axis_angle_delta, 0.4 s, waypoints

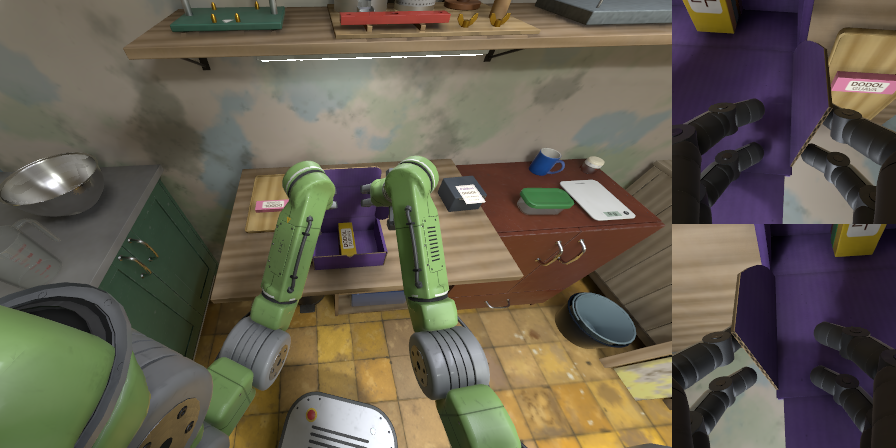R 636 0 192, 60 19 -77, -26 96 3, 45, tips 19 -31 147, 18 29 147, -18 28 146, -18 -30 147. L 585 173 191, 61 16 -77, -29 96 -3, 34, tips 18 29 146, 18 -22 145, -18 -23 145, -18 22 145. Base. Camera 109 16 693, 63 13 -77, 20 -98 0

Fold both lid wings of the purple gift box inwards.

right position: -0.7 1.1 0.7; rotation: 0.79 -0.24 -0.56 15.8; gripper: 4.1; thumb: -0.1 0.4 0.0; index: 0.0 0.0 0.0; middle: 0.0 0.1 0.1; ring: 0.0 0.0 0.0
left position: -0.1 -1.4 0.7; rotation: -0.55 -0.63 0.56 16.0; gripper: 4.4; thumb: 0.1 0.2 0.0; index: 0.0 -0.8 0.1; middle: 0.0 -0.7 0.1; ring: 0.0 0.8 0.1
base: 0.0 0.0 0.0
